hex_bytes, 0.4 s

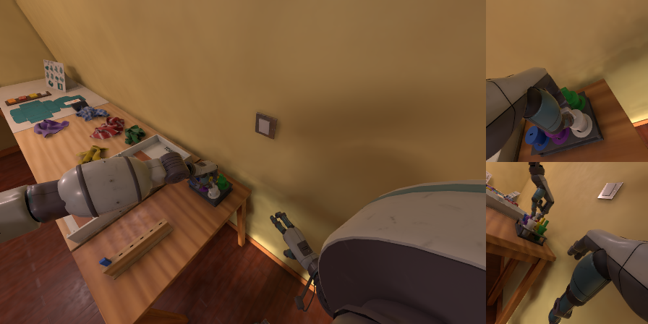R 152 669 260, -21 82 54, -30 -58 76, 119, tips 21 -14 152, 30 130 154, 6 130 154. L -149 609 474, 4 100 5, -49 6 -87, 0, tips 21 -46 153, 24 -73 155, 9 -55 79. Camera 741, 0 70 71, 100 0 0

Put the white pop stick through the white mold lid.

8008008008008008000008008008008008008008008008007F6803857800800800FFA7E88BE83E7E8748831800800800
